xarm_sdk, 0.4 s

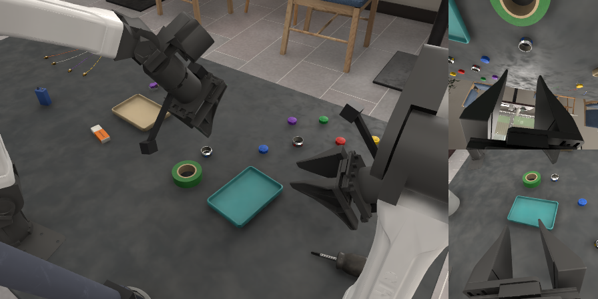R 299 -164 122, -6 87 -50, 100 9 3, 45. L 384 76 78, 51 -20 -84, 31 95 -4, 46. Camera -143 -254 580, 66 34 -67, 43 -90 -4
right.set_servo_cartesian([299.1, -163.9, 121.7, 176.6, -60.2, 98.1])
right.set_gripper_position(510)
left.set_servo_cartesian([383.8, 75.9, 78.2, -177.6, 33.3, 163.2])
left.set_gripper_position(521)

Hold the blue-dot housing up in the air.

right.set_servo_cartesian([302.4, -163.0, 122.4, 183.2, -61.9, 91.2])
right.set_gripper_position(511)
left.set_servo_cartesian([382.0, 68.0, 75.8, -177.9, 33.2, 162.7])
left.set_gripper_position(523)
